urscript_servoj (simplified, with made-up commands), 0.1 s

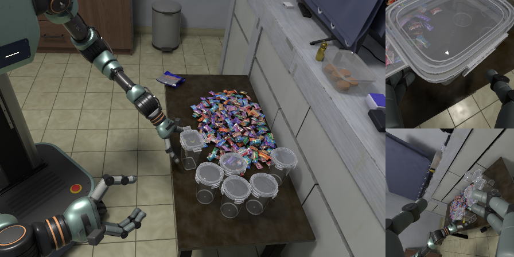R joints 33 -4 73 75 -77 79, 643 18 805, 26 96 -12, 45 -23 -86, 66, tips 0 -43 142, 12 41 143, -12 41 143. L joints -21 30 96 4 -33 125, 454 444 477, 68 19 -71, 27 -96 0, 111, tips 0 65 145, 12 -64 147, -12 -63 147. Torso joints 476. Camera 935 -230 1383, -40 60 -69, 78 62 9
right: servoj([0.5808, -0.0683, 1.2732, 1.3123, -1.3378, 1.3746])
right: rq_move(121)
right: set_thumb([0.000, -0.043, 0.142])
right: set_index([0.012, 0.041, 0.143])
right: set_middle([-0.012, 0.041, 0.143])
left: servoj([-0.3702, 0.5287, 1.6739, 0.0731, -0.5768, 2.1818])
left: rq_move(30)
left: set_thumb([0.000, 0.065, 0.145])
left: set_index([0.012, -0.064, 0.147])
left: set_middle([-0.012, -0.063, 0.147])
set_torso([0.476])

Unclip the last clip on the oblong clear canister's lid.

right: set_thumb([0.000, -0.042, 0.142])
right: set_index([0.012, 0.041, 0.142])
right: set_middle([-0.012, 0.041, 0.142])
left: servoj([-0.3928, 0.6204, 1.6318, 0.3663, -0.4606, 1.8916])
left: rq_move(29)
left: set_index([0.012, -0.064, 0.146])
left: set_middle([-0.012, -0.064, 0.147])
